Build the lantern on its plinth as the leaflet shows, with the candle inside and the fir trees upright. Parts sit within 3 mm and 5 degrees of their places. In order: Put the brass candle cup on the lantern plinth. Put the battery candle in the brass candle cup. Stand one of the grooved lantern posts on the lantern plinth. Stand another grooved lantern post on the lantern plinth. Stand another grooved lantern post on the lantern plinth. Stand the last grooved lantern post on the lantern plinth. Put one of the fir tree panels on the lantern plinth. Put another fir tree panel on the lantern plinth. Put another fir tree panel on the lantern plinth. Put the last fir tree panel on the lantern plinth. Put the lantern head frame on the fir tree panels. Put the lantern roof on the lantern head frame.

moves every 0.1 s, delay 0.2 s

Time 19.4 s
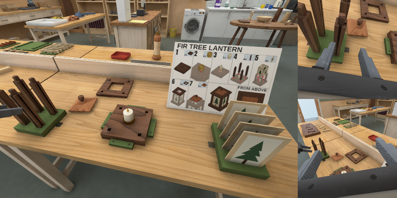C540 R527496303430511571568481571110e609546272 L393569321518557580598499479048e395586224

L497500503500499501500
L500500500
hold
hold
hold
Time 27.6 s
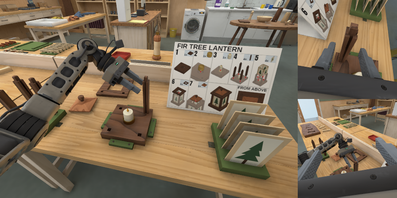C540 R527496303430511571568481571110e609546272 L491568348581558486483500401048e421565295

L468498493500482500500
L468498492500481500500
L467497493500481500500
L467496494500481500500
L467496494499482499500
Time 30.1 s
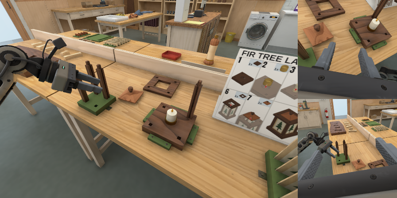C540 R526496303430511571568481571110e609546272 L458564342575557533540500408048e392570268

hold
hold
L488498502500495500500
L474495504500490500500
L460494507500485500500
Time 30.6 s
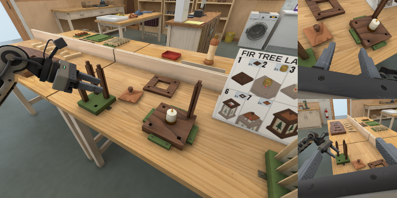C540 R527496303430511571568481571110e609546272 L457563343574557535542500409048e391569267

L452495511500482500500
L449499517500481500500
L450504522500481500500e493496488
L454510526500481501500e497500493
L460515527500481501500e500502498
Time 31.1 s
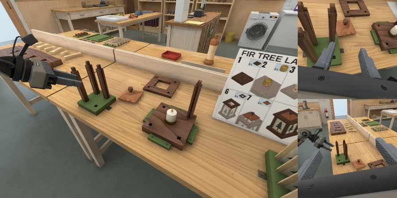C540 R527496303430511571568481571110e609546272 L432562350560557556569500427048e384565257

L475515524500483500500
L490513519500487500500
L499508511500493500500
hold
L500500500
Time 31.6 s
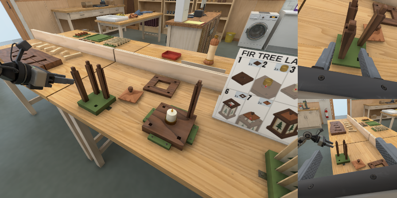C540 R527495303430511571568481571110e609546272 L420569361543557570585500448048e385567258

hold
L501501502
L506506510
L511511518500499501500
L513513520
L511512518500499500500
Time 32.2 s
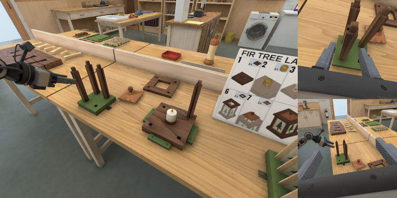C540 R527495303430511571568481571110e609546272 L423571365542558570586500448048e387568262

L507508512
L503504506
L501502502
hold
hold
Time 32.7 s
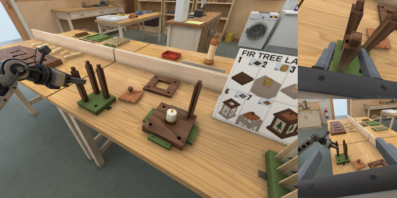C540 R527495303430511571568481571110e609546272 L426575371542558570586500449048e391570266

L500499500500500500460
L500499500500500500460
L500500500500500500469
hold
hold
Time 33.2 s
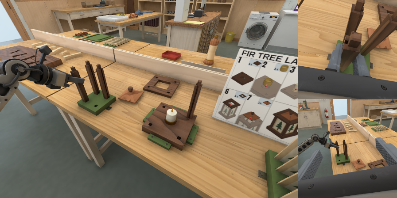C540 R527495303430511571568481571110e609546272 L426575371542558570586500449021e391570266

hold
L500489500
L502478499
L511477495
L522484489
L533489484
L541493479e505507500
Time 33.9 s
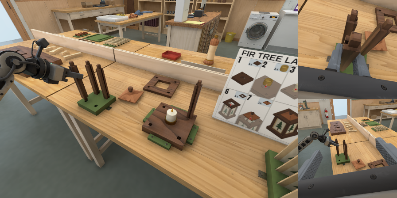C540 R527495303430511571568481571110e609546272 L429568369542558570586500449021e390567268

L546496477e509510502
L546498477
L546498477
L545498477500501500500
L545499477
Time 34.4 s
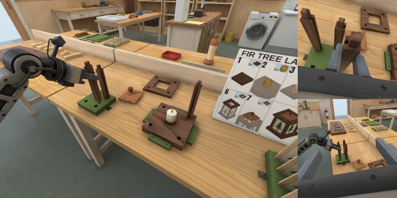C540 R527496303430511571568481571110e609546272 L455565357541558570586500449021e395572270

L545499476
L545498476
L545499476
L545500477
L546500478500501500500
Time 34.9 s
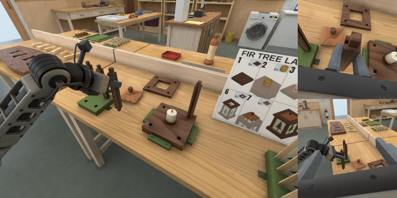C540 R527496303430511571568481571110e609546272 L479564344542558570586500449021e407577277

L547500479
L547500479
L546500479e539500518
L547500479e532488522
L547500480e526477526
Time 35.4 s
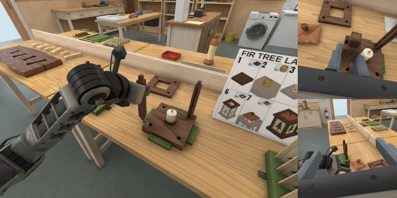C540 R527496303430511571568481571110e609546272 L502564333542558570585500448021e427580287

L545500481e527472525
L538501484499501500500e524474520
L529501488e519477515
L515500493e509485509
hold
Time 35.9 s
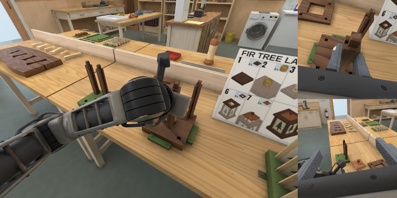C540 R527496303430511571568481571110e609546272 L525564323542558570585500448021e441566299

L500500500
hold
L501501499
L504505491e503497502
L508510485e506494503
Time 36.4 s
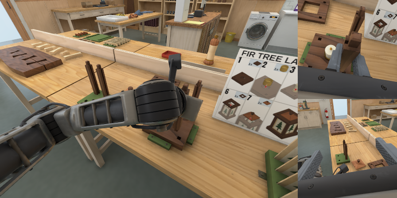C540 R527496303430511571568481571110e609546272 L527564322543558569585500447021e442565300

L507510489e503493503
L503509495e499495502
L500511499500500500500e494493503
L499514500e493492503
L499514500e494494502
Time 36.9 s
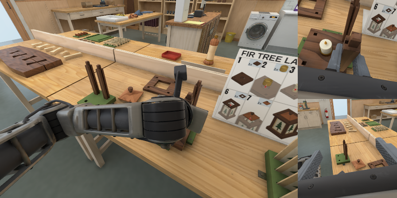C540 R527496303430511571568481571110e609546272 L530569317543558569585500448021e442562301

L500511500e496495502
L500506500
hold
hold
L500502500500500500527
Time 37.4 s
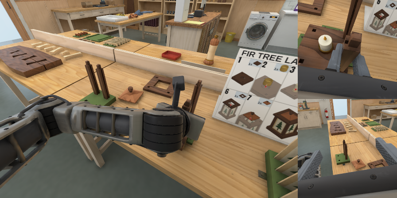C540 R527495303430511571568481571110e609546272 L530574318543557570585500448021e440559302

hold
hold
hold
hold
hold
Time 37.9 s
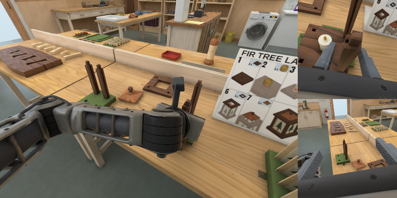C540 R527495303430511571568481571110e609546272 L530575318543557570585500448048e440560302

hold
hold
hold
hold
hold
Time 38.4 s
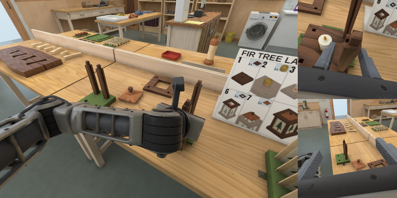C540 R527495303430511571568481571110e609546272 L530575318543557570585500448048e440560302

hold
L496496495e499490503
L492491488e498481506
L489486482e497472509
L487483479e498467509
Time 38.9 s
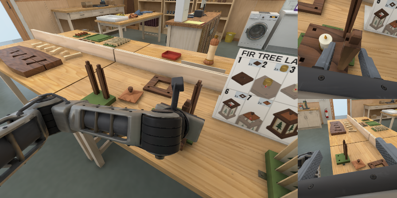C540 R527496303430511571568481571110e609546272 L528573315543557570585500448048e439556303

L485477483e496462508
L483472490e491460505
L477472502e476468500
L470476513
L464486521
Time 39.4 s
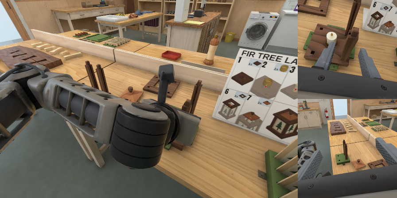C540 R527496303430511571568481571110e609546272 L519560309543557570585500448048e433537306

L461494526
L461502528
L461506528
L461508529
L460509529
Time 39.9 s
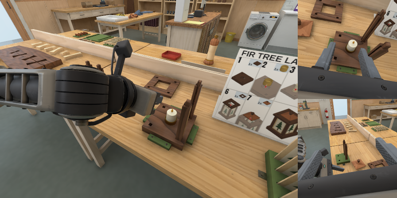C540 R527496303430511571568481571110e609546272 L499558322543557570585500447048e404537295

L461510529
L461511528
L461511528
L461510529
L462510529
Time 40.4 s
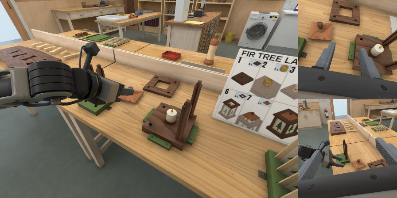C540 R527496303430511571568481571110e609546272 L475564339543557570585500447048e386539276

L462509529
L461508529
L461506530
L462503531
L465502531
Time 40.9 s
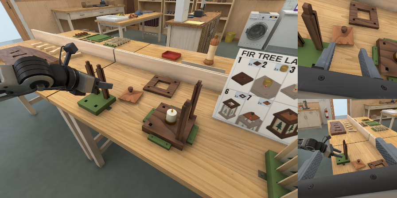C540 R527496303430511571568481571110e609546272 L454568356543557570585500448048e380538267

L475503528e502497505
L486503523
L495502513
hold
L500500500
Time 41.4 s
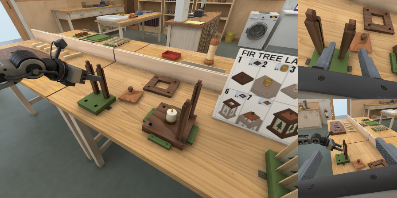C540 R527495303430511571568481571110e609546272 L444569367543557570585500447048e381537269

hold
L501501501
L506506509
L511512517
L512514520
L511512518
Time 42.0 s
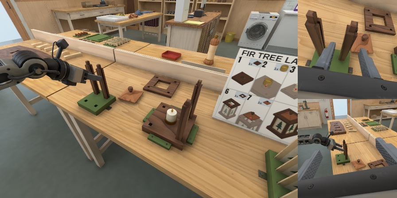C540 R527495303430511571568481571110e609546272 L447571371543557570585500447048e383538273

L507507512
L503504506
L501501502
hold
hold
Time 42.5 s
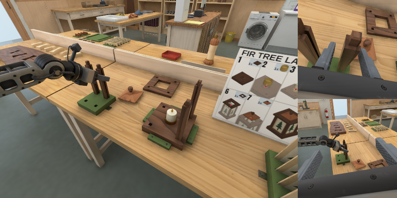C540 R527495303430511571568481571110e609546272 L450575376543557570585500448048e387540278

L500500500500500500460
L500500500500500500460
L500500500500500500460
hold
hold
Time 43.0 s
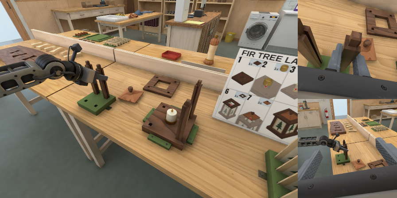C540 R527495303430511571568481571110e609546272 L450575377543557570585500448021e387540278

hold
L500488500
L501478499
L507477494
L516485488
L527492481
L536498474
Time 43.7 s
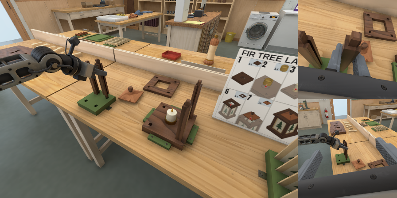C540 R527495303430511571568481571110e609546272 L453567375543557570585500448021e387538278

L539501471
L539501470
L539500470e510502511
L540499471e514501515
L540498471e517504517
